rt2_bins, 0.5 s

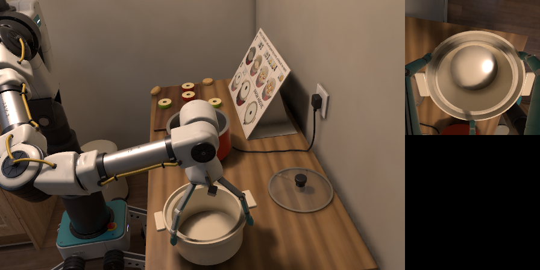R 493 -530 104, 0 0 -100, -91 41 0, 175, tips 0 -106 191, 98 58 187, -103 60 184. Camera 456 -1147 807, 6 81 -58, 99 -13 -9

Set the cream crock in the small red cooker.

0 129 138 143 128 128 141 0 128 127 128 128 129 128 130 128 128
